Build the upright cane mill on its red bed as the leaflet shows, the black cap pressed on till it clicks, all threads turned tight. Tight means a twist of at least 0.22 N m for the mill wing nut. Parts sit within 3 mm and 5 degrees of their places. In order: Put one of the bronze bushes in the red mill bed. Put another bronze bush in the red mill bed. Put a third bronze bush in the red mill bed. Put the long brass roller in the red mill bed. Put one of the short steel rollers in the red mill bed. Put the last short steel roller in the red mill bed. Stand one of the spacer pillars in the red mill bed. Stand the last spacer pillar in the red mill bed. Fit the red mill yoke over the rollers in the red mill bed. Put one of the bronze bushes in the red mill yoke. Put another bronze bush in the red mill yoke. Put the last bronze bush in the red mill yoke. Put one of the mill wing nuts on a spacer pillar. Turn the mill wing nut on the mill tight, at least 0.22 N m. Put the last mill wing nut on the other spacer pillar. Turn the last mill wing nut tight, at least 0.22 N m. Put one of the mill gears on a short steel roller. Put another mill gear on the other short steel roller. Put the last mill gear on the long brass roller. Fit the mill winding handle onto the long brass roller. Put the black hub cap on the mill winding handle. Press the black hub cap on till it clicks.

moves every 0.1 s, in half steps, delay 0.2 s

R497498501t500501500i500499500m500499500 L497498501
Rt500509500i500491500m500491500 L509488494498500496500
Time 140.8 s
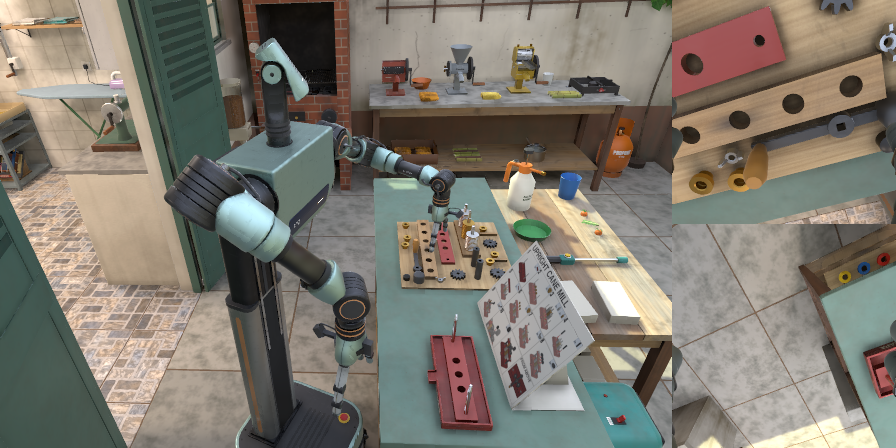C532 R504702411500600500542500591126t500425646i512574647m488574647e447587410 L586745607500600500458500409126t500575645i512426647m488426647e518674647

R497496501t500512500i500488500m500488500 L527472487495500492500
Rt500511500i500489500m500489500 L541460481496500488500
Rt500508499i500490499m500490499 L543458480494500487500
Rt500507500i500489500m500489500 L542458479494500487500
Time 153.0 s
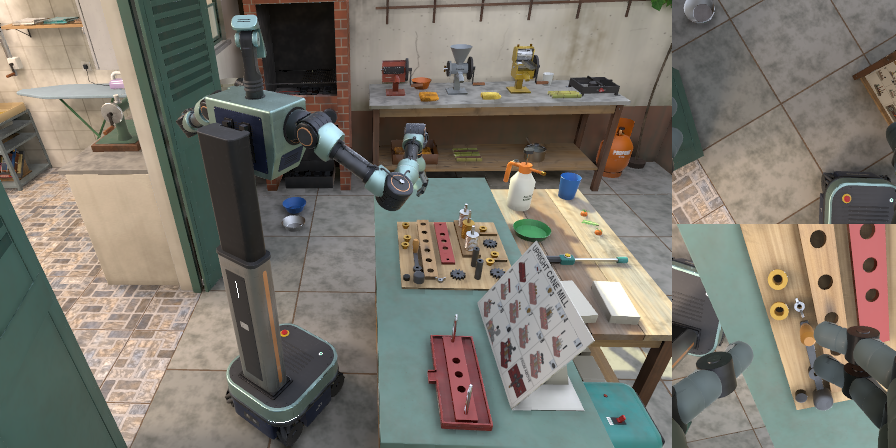C532 R566714643500600500597500474038t500472645i512527646m488527646e541676570 L402700804526590535581499441126t500575645i512426647m488426647e336670727

hold
hold
hold
hold
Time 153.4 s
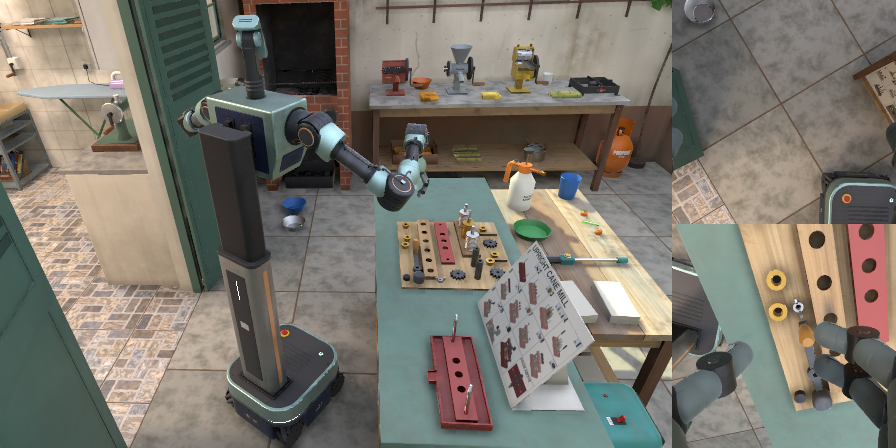C532 R566715643500600500597500474038t500472645i512527646m488527646e541676570 L402700804526590535581500441126t500575645i512426647m488426647e336670727

hold
R494522506
R490546512
R489576514500498500500
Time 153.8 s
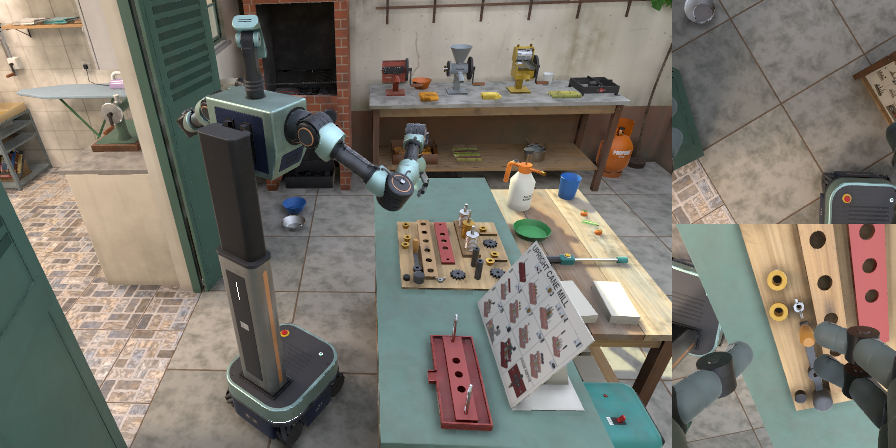C532 R566714643500600500597500474038t500472645i512527646m488527646e541676570 L402700804526590535581500441126t500575645i512426647m488426647e336670727

R492592509
R492602505
R494606501501498498500
R497606501
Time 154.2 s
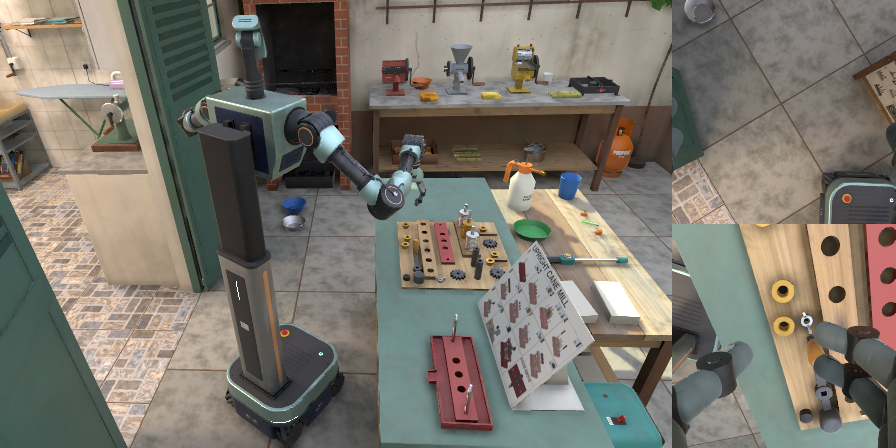C532 R564732646499600500597500475038t500472645i512527646m488527646e530692576 L402700804526590535581500441126t500575645i512426647m488426647e336670727

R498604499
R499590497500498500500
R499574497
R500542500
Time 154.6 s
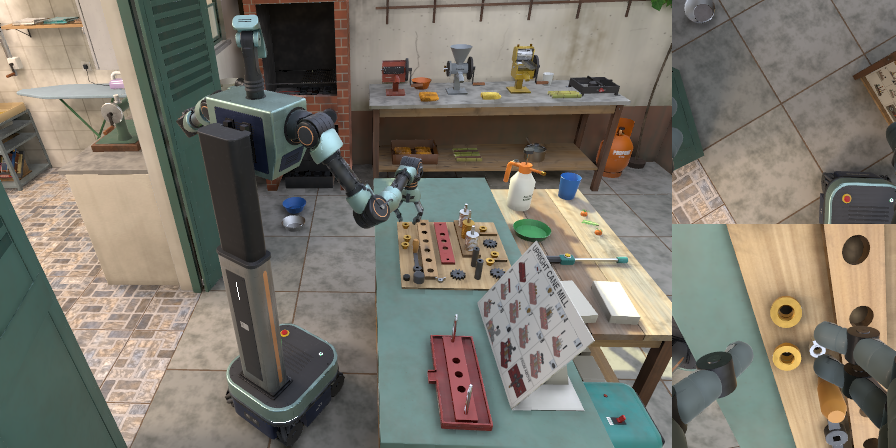C532 R564754646500600500597500476038t500472645i512527646m488527646e520701580 L402700804526590535581500441126t500575645i512426647m488426647e336670727

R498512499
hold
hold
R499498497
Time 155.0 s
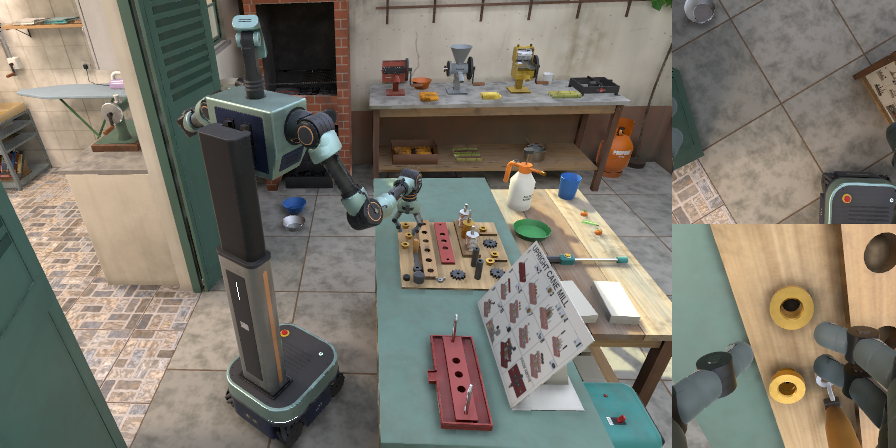C532 R564761646500600500597500476038t500472645i512527646m488527646e517703581 L402700804526590535581500441126t500575645i512426647m488426647e336670727

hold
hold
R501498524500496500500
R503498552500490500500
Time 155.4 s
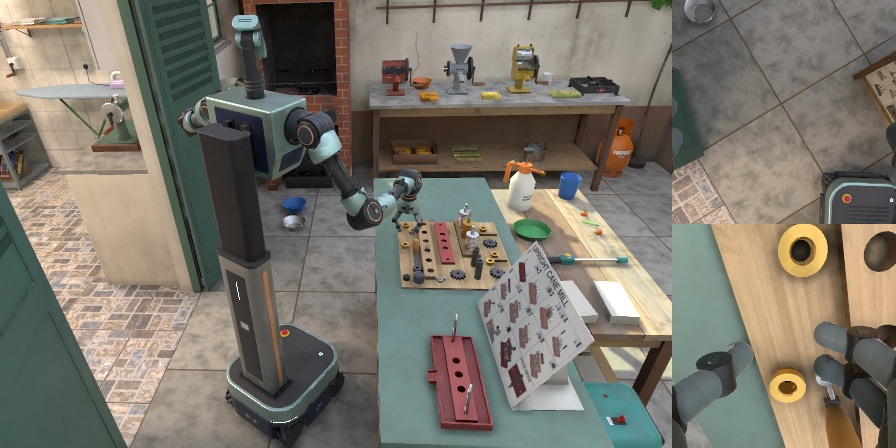C532 R564761646500600500597500476038t500472645i512527646m488527646e517703581 L402700804526590535581500441126t500575645i512426647m488426647e336670727

R505498579501484498500
R505498590501480498500
R505498590500482500500
R503498575500484500500
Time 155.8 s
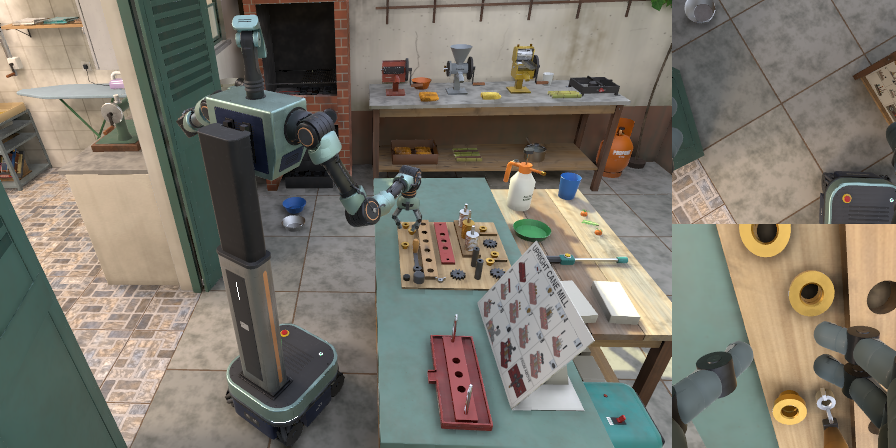C532 R564761658500600500599500484038t500472645i512527646m488527646e515707598 L402700804526590535581500441126t500575645i512426647m488426647e336670727

R502498542
R501498510
hold
hold
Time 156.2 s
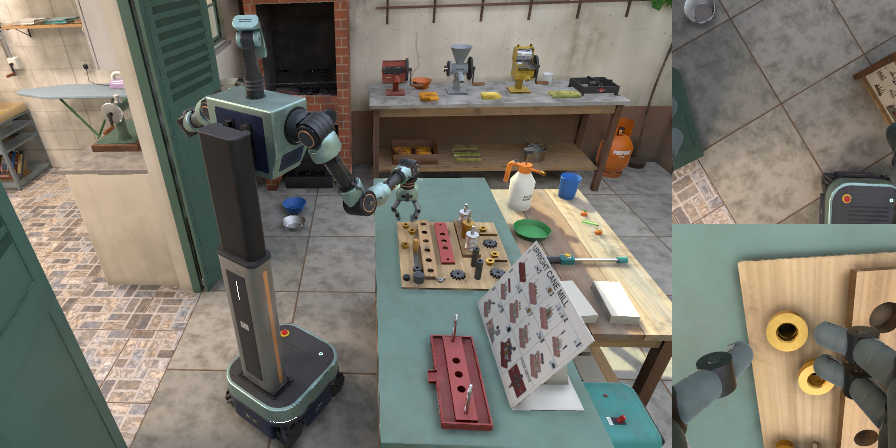C532 R565761671500600500600500493038t500472645i512527646m488527646e514707610 L402700805526590535581500441126t500575645i512426647m488426647e335669727

hold
hold
hold
R503498499
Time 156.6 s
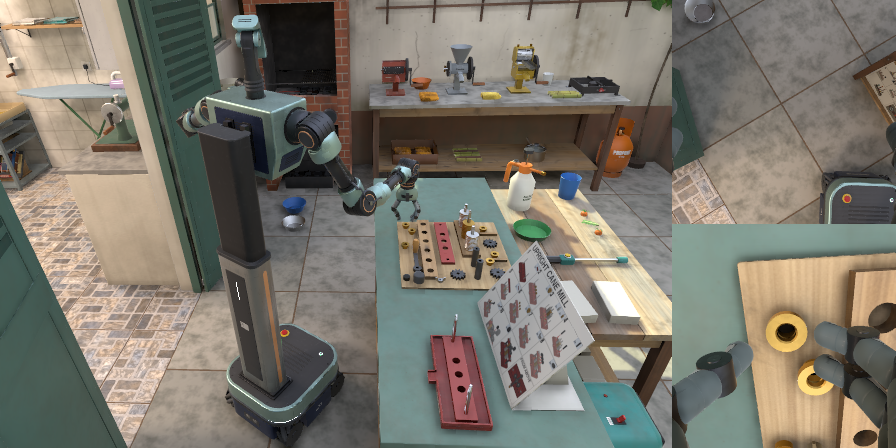C532 R565761671500600500600500493038t500472645i512527646m488527646e514707610 L402700804526590535581500441126t500575645i512426647m488426647e335670727

hold
hold
R499500497
hold
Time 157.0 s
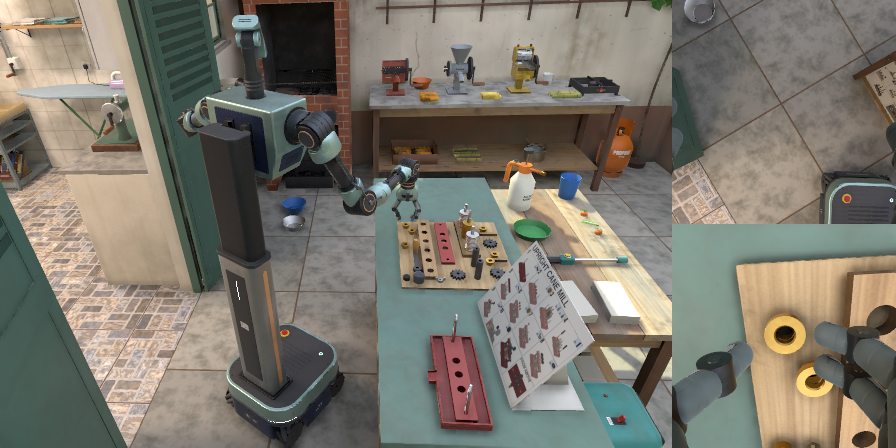C532 R565761671500600500600500493038t500472645i512527646m488527646e514707610 L402700804526590535581500441126t500575645i512426647m488426647e335670727

R499510497
R498528496
R497538498
R498534499
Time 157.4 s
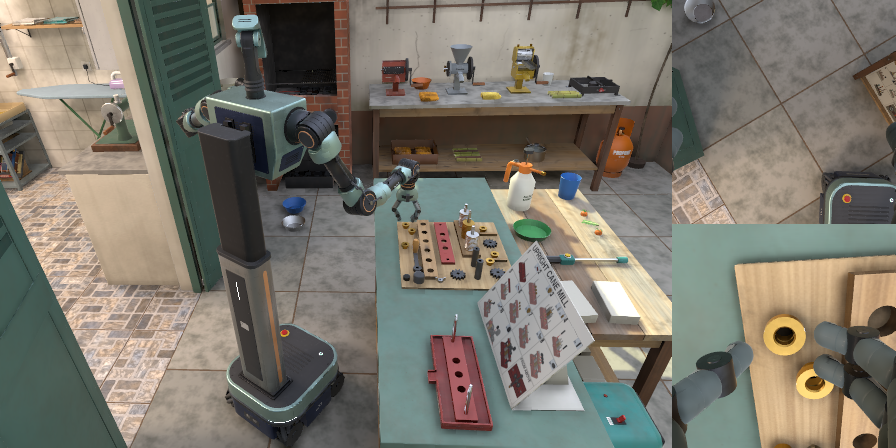C532 R565764671500600500600500493038t500472645i512527646m488527646e514707610 L402700804526590535581500441126t500575645i512426647m488426647e335670727

R499522497
R499510497
hold
hold
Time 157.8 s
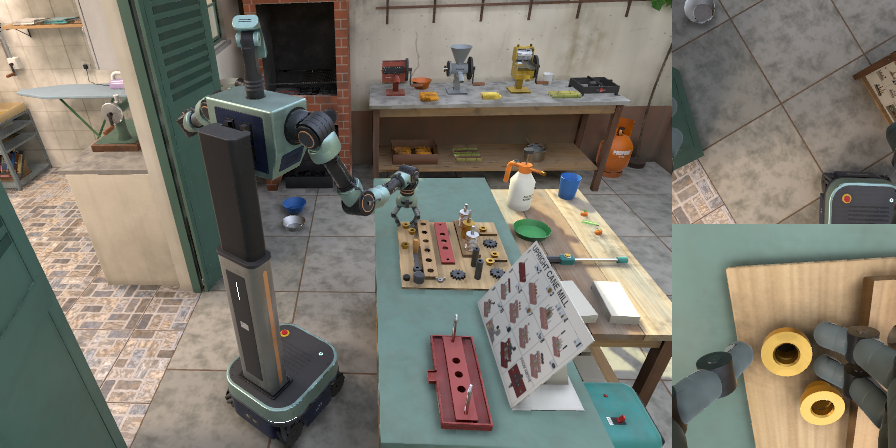C532 R565769671500600500600500493038t500472645i512527646m488527646e513707611 L402700804526590535581500441126t500575645i512426647m488426647e335670727

Rt500508500i500493500m500493500
Rt500512500i500489500m500489500
Rt500512500i500489500m500489500
Rt500508498i500494499m500494499
Rt500519491i500487494m500486494
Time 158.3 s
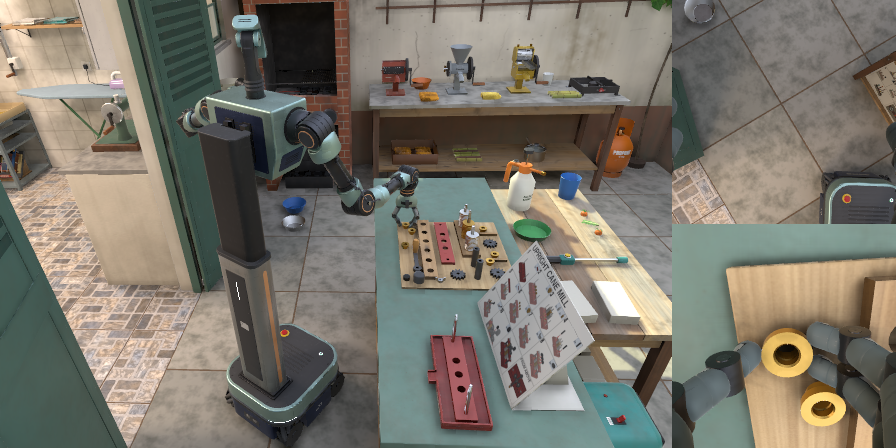C532 R565769671500600500600500493025t500479646i512521646m488521647e513707611 L402700804526590535581500441126t500575645i512426647m488426647e335670727

Rt500530484i500478490m500477490
Rt500528484
Rt500529484i500477490m500476489
Ri500476490m500475489
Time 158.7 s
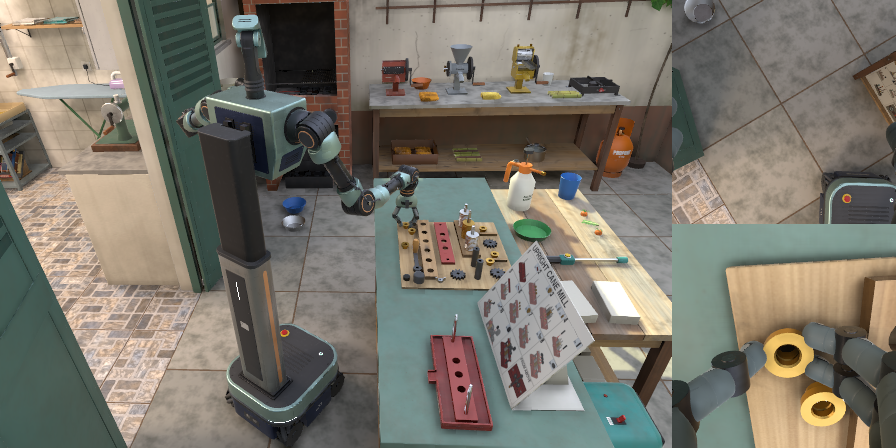C532 R565769671500600500600500493021t500481645i512519646m488520646e513707611 L402700804526590535581500441126t500575645i512426647m488426647e335670727

hold
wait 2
R501472498
R503444495498498499500
R510418488
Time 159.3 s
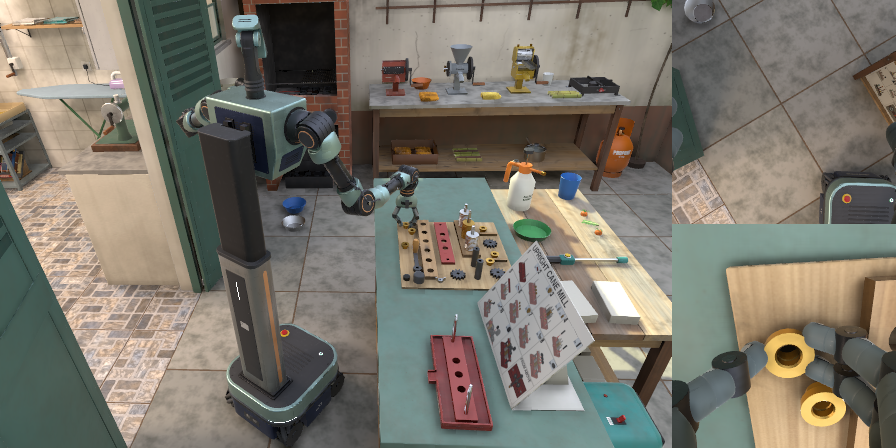C532 R565769671500600500600500493021t500482644i512519646m488520646e513708611 L402700804526590535581500441126t500575645i512426647m488426647e335670727

R517408477501498498500
R530408464501498498500
R543416451500496500500
R554428440500496500500
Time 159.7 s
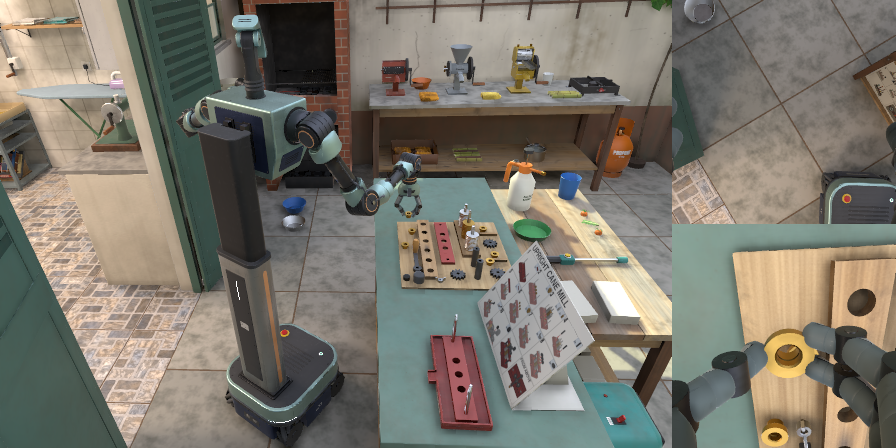C532 R569750667502600500600498495021t500482644i512519646m488520646e519705605 L402700804526590535581500441126t500575645i512426647m488426647e335670727

R560444434
R566454426499498497500
R567466424
R568474422501498498500
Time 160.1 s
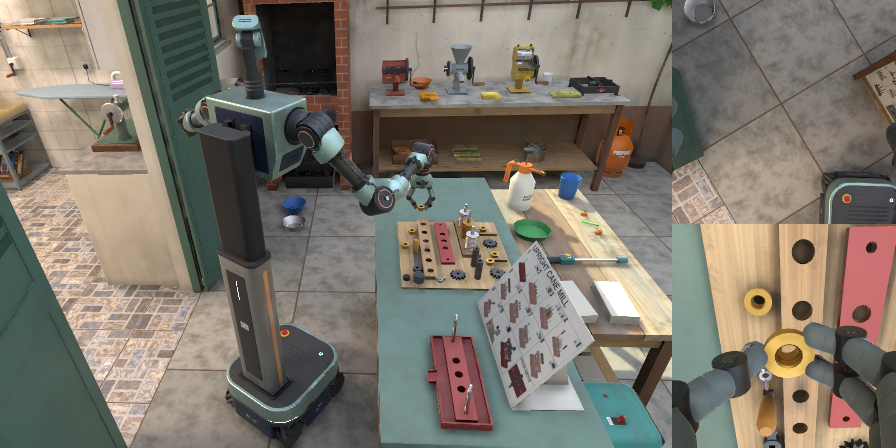C532 R581738654502600500600498497021t500482644i512519646m488520646e531696593 L402700804526590535581500441126t500575645i512426647m488426647e335670727

R570480423501496498500
R567486424
R565490427498498499500
R554494437499498497500
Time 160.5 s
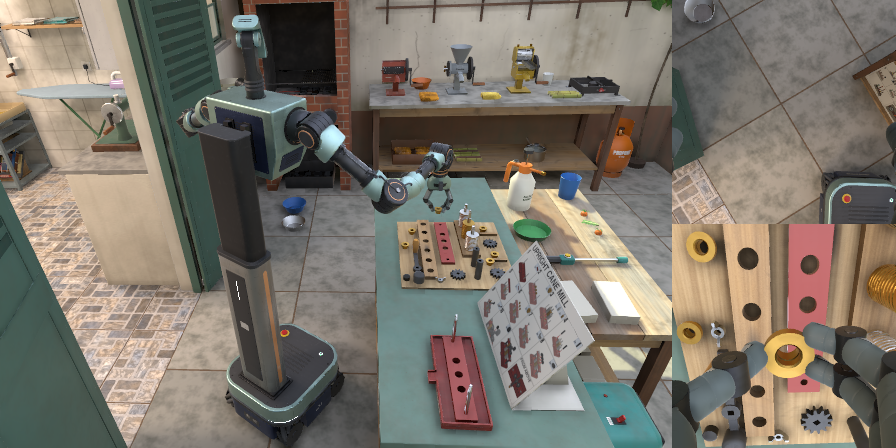C532 R594734641503600501600497499021t500482644i512519646m488520646e538687583 L402700804526590535581500441126t500575645i512426647m488426647e335670727

R542496453
R523498472
R506496490
hold
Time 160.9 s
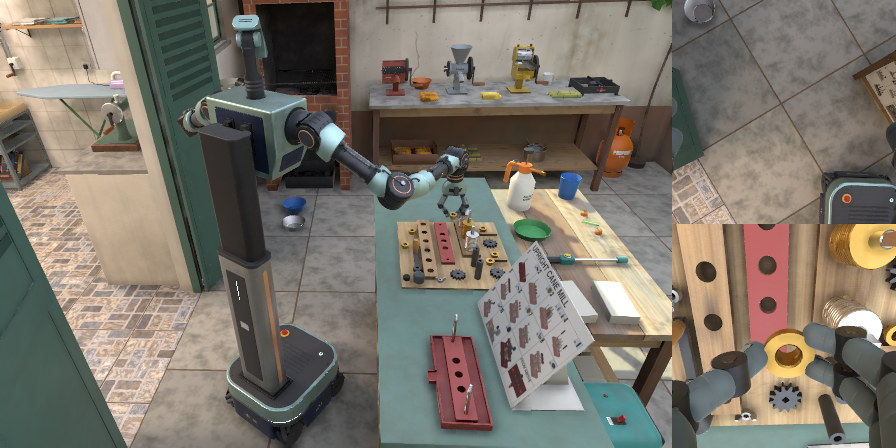C532 R605733629504600500600496500021t500482644i512519646m488520646e542678576 L402700804526590535581500441126t500575645i512426647m488426647e336670727

hold
hold
hold
R497498498t500528485i500475489m500474488
hold
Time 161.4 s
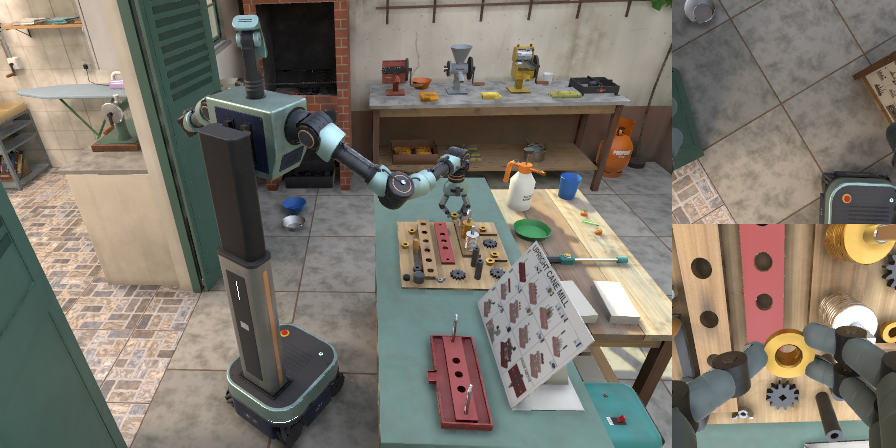C532 R605733629504600500600496500021t500482644i512519646m488520646e542678576 L402700804526590535581500441126t500575645i512426647m488426647e336670727

R497496498
hold
R497498498
hold
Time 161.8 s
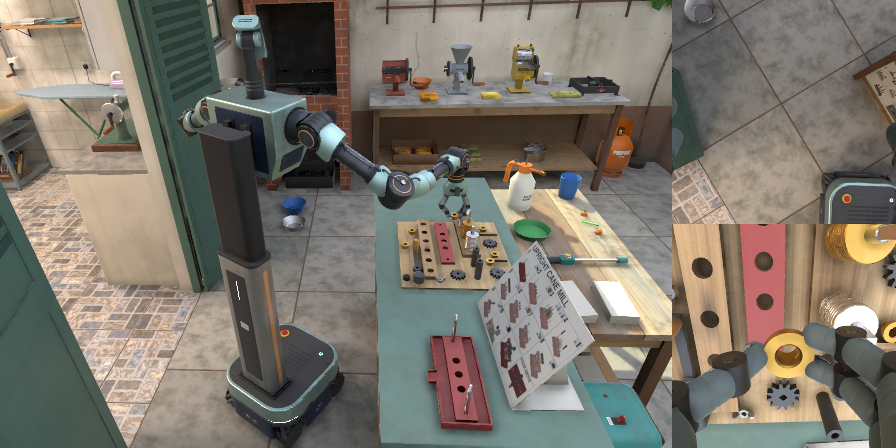C532 R605733629505600500600495500021t500482644i512519646m488520646e542678576 L402700804526590535581500441126t500575645i512426647m488426647e336670727

B498498497
B494491487
B486482473
B478472459
B470464447
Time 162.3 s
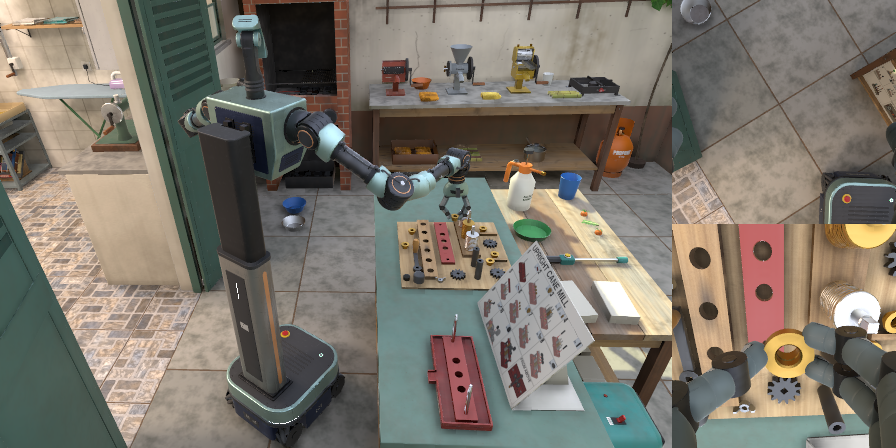C532 R605732620505600499600495496021t500482644i512519646m488520646e541678567 L409701803528590534578499438126t500575645i512426647m488426647e340669726

B465458437
B460453427
B458451423
B458451424
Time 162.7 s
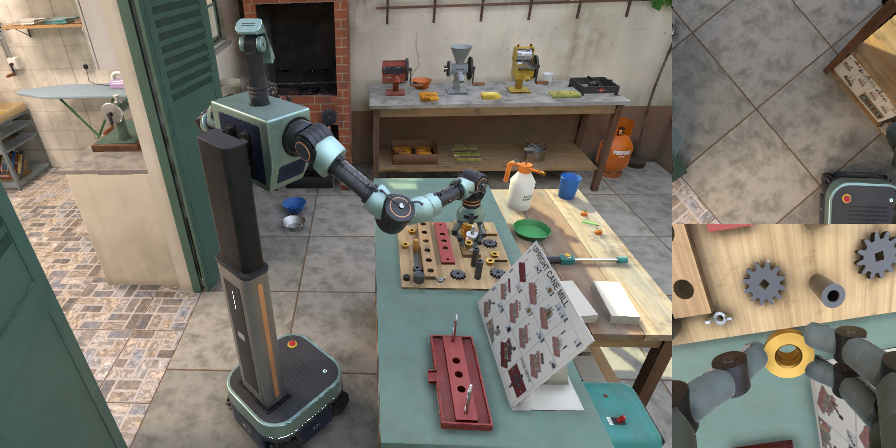C532 R607733564504600499598496479021t500482644i512519646m488520646e534678525 L447700778533590529566500425126t500575645i512426647m488426647e364669717

B458451423
B460454427
B464458434
B469464444
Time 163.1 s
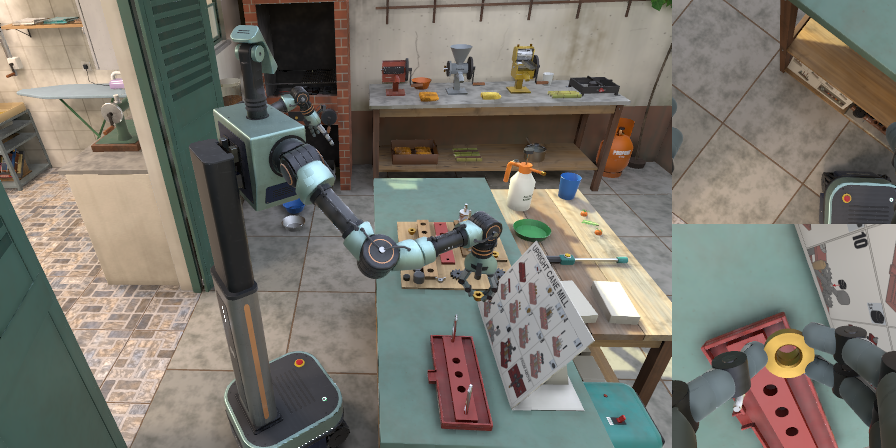C532 R595733498504600498591496458021t500482644i512519646m488520646e515678477 L485700742538590521548500412126t500575645i512426647m488426647e392669701

B475470454
B483479467
B492489483
hold
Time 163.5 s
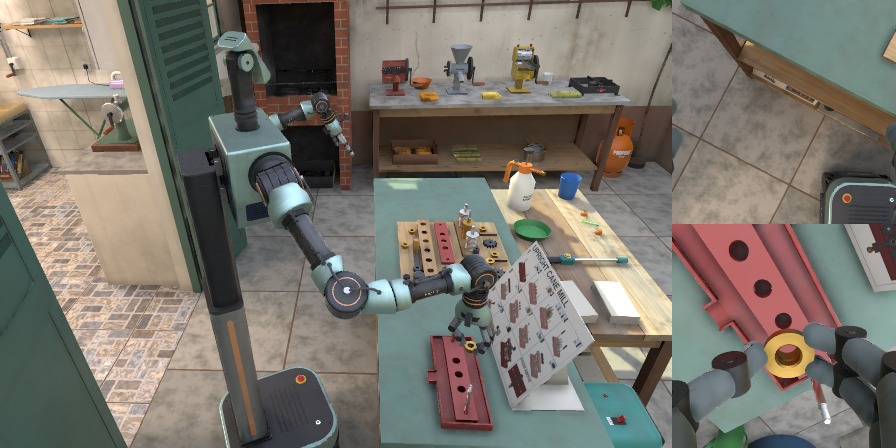C532 R579733458504600498584496446021t500482644i512519646m488520646e498678449 L504699715541590516536500407126t500575645i512426647m488426647e406670688

Rt500527486
hold
hold
R495498492
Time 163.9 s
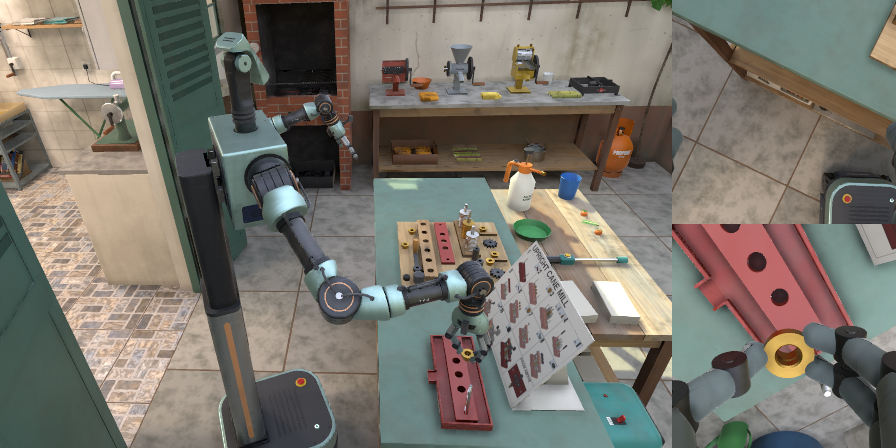C532 R578733458504600498584496445021t500482644i512519646m488520646e497678448 L506701716541590515535499406126t500575645i512426647m488426647e408670687

hold
hold
hold
hold
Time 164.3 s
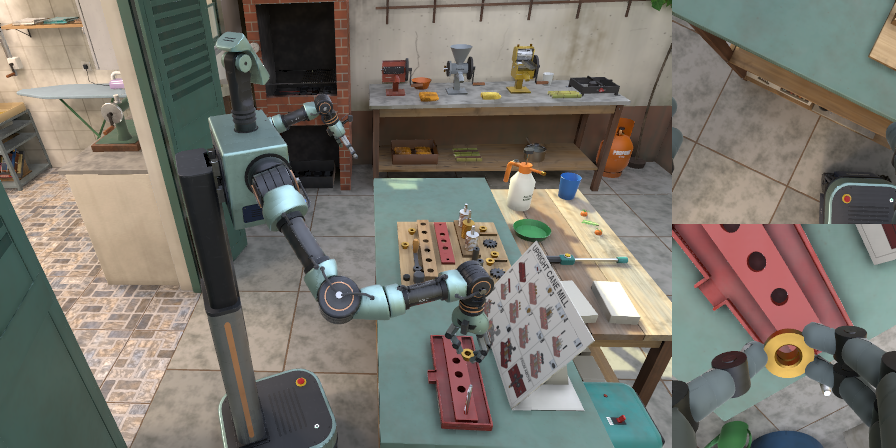C532 R578733457504600498583496445021t500482644i512519646m488520646e497678447 L505700714541590515535500406126t500575645i512426647m488426647e407669687

hold
R497522501
R496550502
R498580503
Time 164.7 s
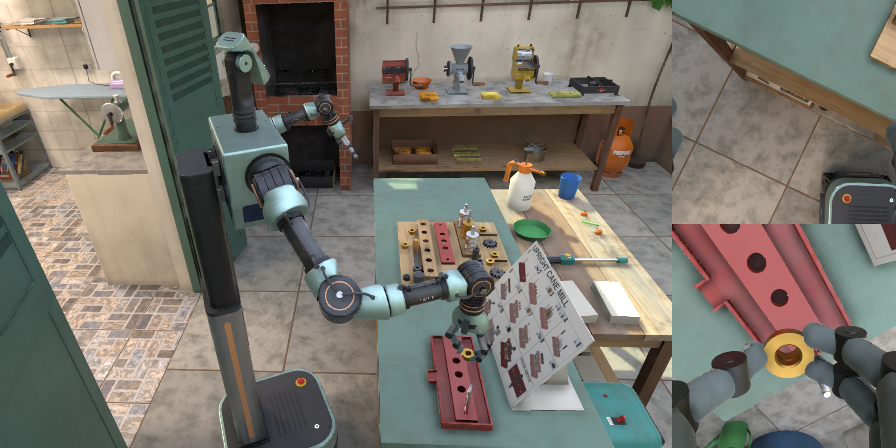C532 R578734457504600498584495445021t500482644i512519646m488520646e497679448 L506700715541590515535500406126t500575645i512426647m488426647e407670687

R499594502500502500500
R499594502499502502500
R499582502
R497562501
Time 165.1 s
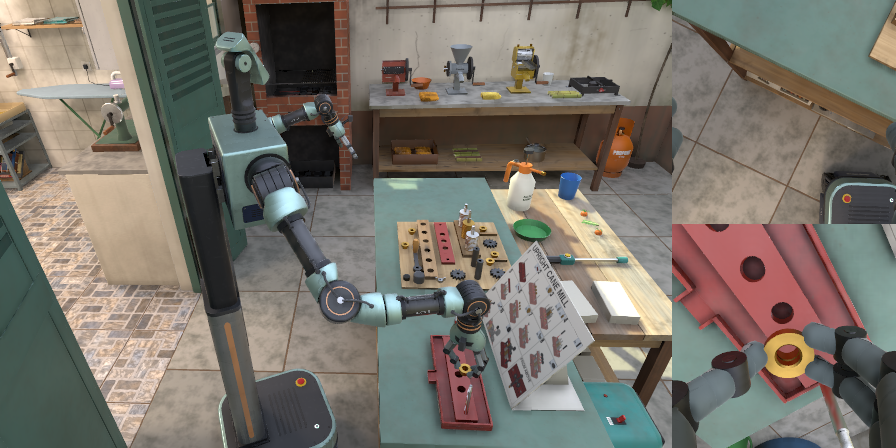C532 R578753458503600498583496444021t500482644i512519646m488520646e497687456 L506700715541590515535500406126t500575645i512426647m488426647e407670687

R496542500
R497520498
hold
hold
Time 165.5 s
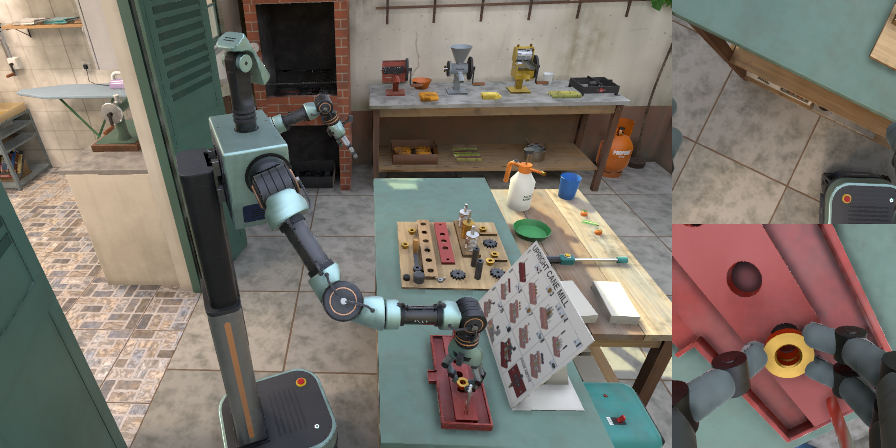C532 R578763458503600497583496444021t500482644i512519646m488520646e498690460 L506700715541590515535500406126t500575645i512426647m488426647e407670687

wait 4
R498496499
hold
Rt500527487m500474487
hold
R498498499
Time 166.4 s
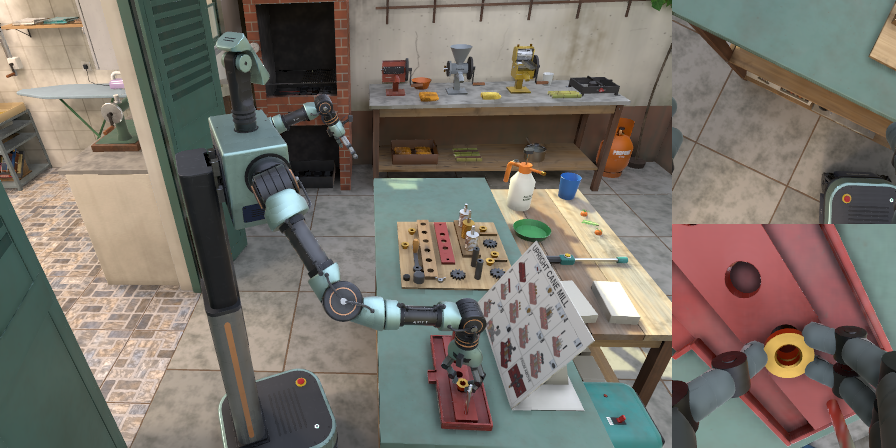C532 R578763458503600497583496444021t500482644i512519646m488520646e498691461 L505700715541590515535500406126t500575645i512426647m488426647e407670687

R497502498
R497506498
R496508500
R497508501
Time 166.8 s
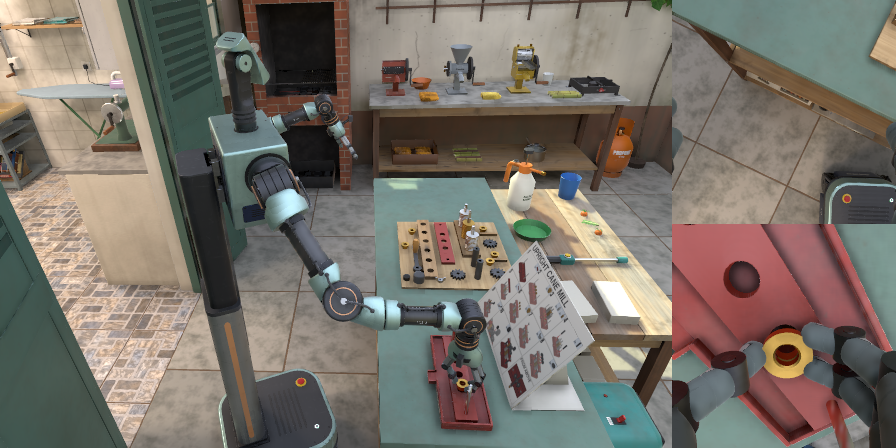C532 R578764458503600497583496444021t500481645i512519646m488519645e498691461 L506700715541590515535500406126t500575645i512426647m488426647e407670687

R498508499
R498506499
R498504499
hold
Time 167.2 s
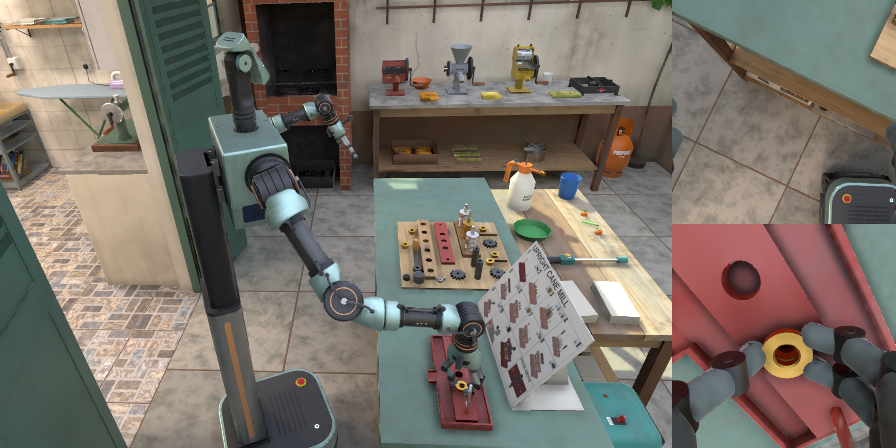C532 R578766458503600497583496444021t500481645i512518646m488519645e498691462 L505700715541590515535500406126t500575645i512426647m488426647e407670687

hold
Rt500515494i500487495m500487495
Rt500499500i500499500m500499500
Rt500498500i500501500m500501500
Rt500497500i500503500m500502500
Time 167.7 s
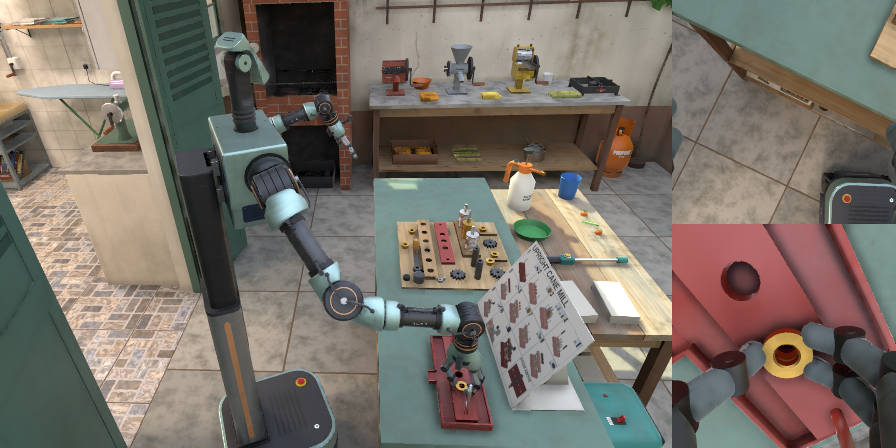C532 R578766458503600497583496444021t500481645i512519646m488519645e498691462 L505700715541590515535500406126t500575645i512426647m488426647e407670687

Rt500497500i500503500m500503500
Rt500496501i500503500m500503500
Rt500496501
Rt500496501m500500499
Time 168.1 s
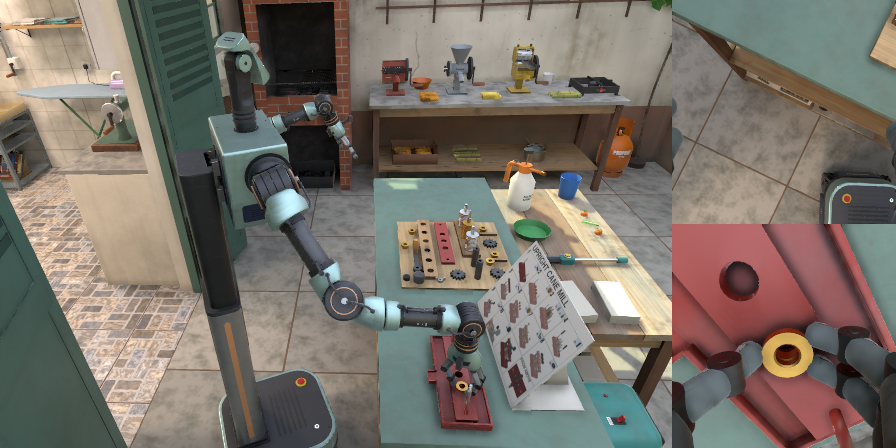C532 R578766458503600497583496444026t500478645i512522646m488522646e499691462 L505700715541590515535500406126t500575645i512426647m488426647e407670687

Rt500495501m500499500
hold
Rt500495501
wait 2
R497498501
R497492501500498500500t500494501i500502500m500502500
R497468501500490500500t500494500i500503500m500503500
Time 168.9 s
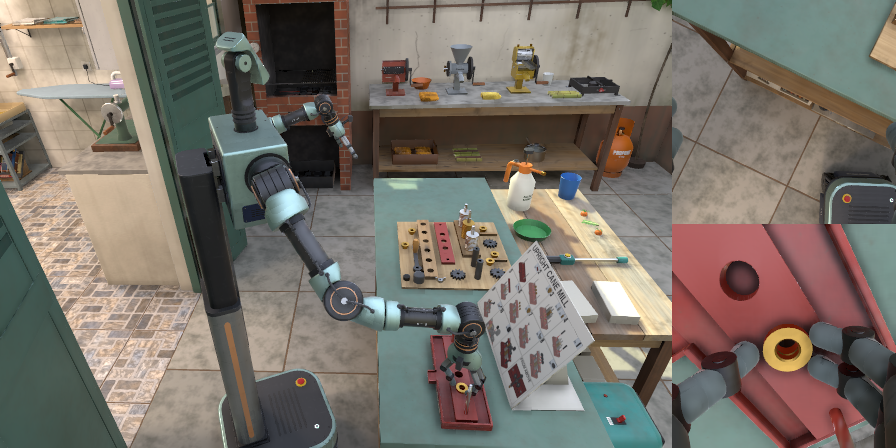C532 R578766458503600497583496444031t500475645i512524646m488523646e498691462 L505700715541590515535500406126t500575645i512426647m488426647e407670687

R498442503500476500500t500497500m500504500
R492414516499454502500t500501500m500503501
R485402538499432502500i500501500
R478404564501418503500
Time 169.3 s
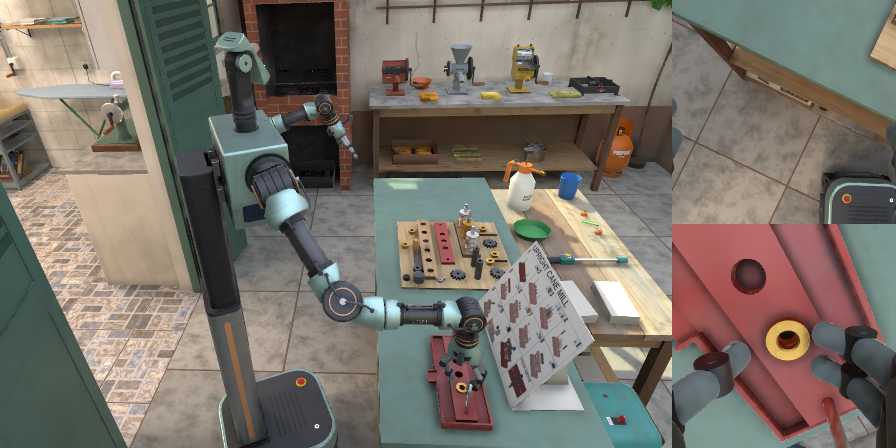C532 R578758459503600497589496454039t500469645i512526646m488526646e497689457 L506700715541590515535500406126t500575645i512426647m488426647e407670687

R470424585501418503500
R467442602500416504500
R465458608500418504500
R465472612502420504500
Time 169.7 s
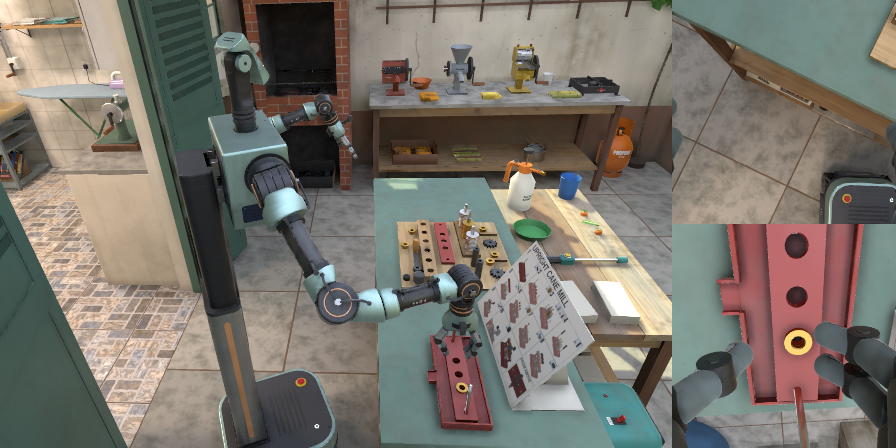C532 R573740473503600498599497510038t500472645i512527646m488527647e495688455 L505700715541590515535500406126t500575645i512426647m488426647e407670687

R466484604502426504500
R471492583502438504500
R479494563501454503500
R489496533501476503500
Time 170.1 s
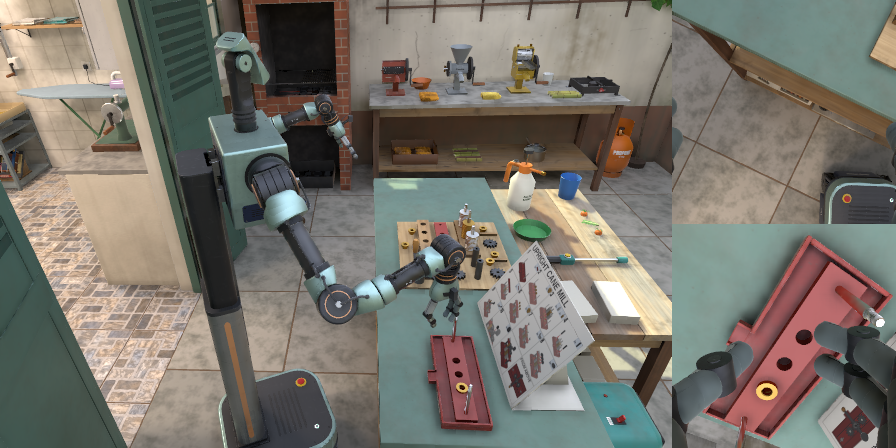C532 R566735495501600500579500562038t500472645i512527646m488527647e494697467 L506700715541590515535500406126t500575645i512426647m488426647e407670687

hold
hold
R498500496
hold
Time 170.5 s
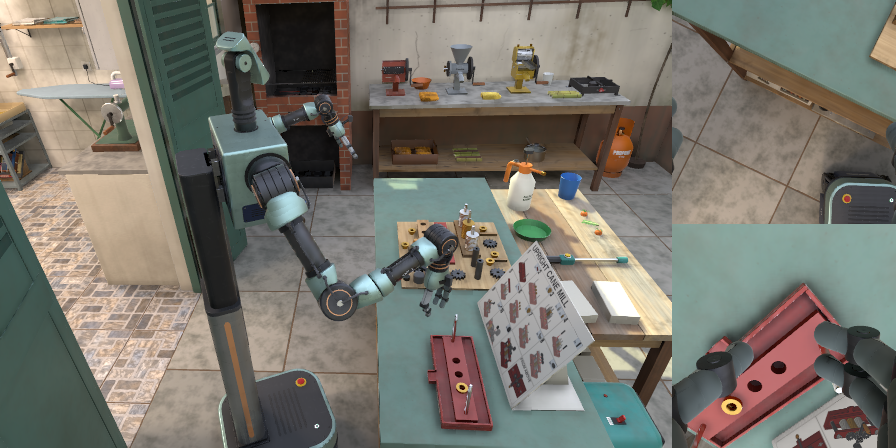C532 R564735502499600500568500573038t500472645i512527646m488527647e495699472 L505700715541590515535500406126t500575645i512426647m488426647e407670687

B501503507
B504509519
B507516534
B510522547
